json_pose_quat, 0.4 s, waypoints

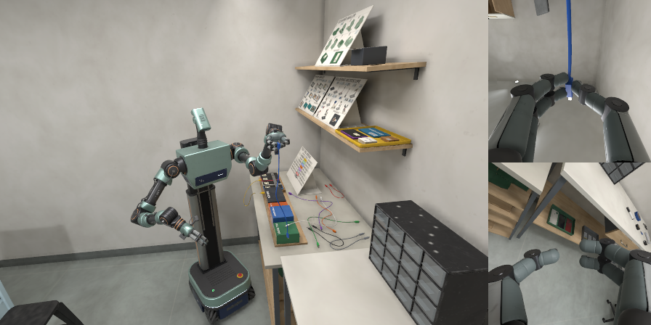R 561 -261 1006, 69 48 -54, 70 -25 67, 24, tips 0 -21 129, 12 20 131, -12 20 131. L 769 35 1484, 82 -57 -2, 57 82 5, 2, tips 0 10 145, 12 -9 146, -12 -10 147. Base. Camera 1542 -608 1800, -80 49 -35, 54 84 -8
{"right": {"position": [0.561, -0.261, 1.006], "rotation": [0.073, 0.633, 0.609, 0.473], "gripper": 0.024, "thumb": [0.000, -0.021, 0.129], "index": [0.012, 0.020, 0.131], "middle": [-0.012, 0.020, 0.131]}, "left": {"position": [0.769, 0.035, 1.484], "rotation": [0.673, 0.231, 0.676, -0.191], "gripper": 0.002, "thumb": [0.000, 0.010, 0.145], "index": [0.012, -0.009, 0.146], "middle": [-0.012, -0.010, 0.147]}, "base": [0.000, 0.000, 0.000]}

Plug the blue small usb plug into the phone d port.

{"right": {"position": [0.558, -0.265, 0.996], "rotation": [0.074, 0.646, 0.592, 0.475]}, "left": {"position": [0.775, -0.009, 1.487], "rotation": [0.658, 0.263, 0.660, -0.250], "gripper": 0.000, "thumb": [0.000, -0.003, 0.139], "index": [0.012, 0.001, 0.142], "middle": [-0.012, 0.001, 0.142]}}
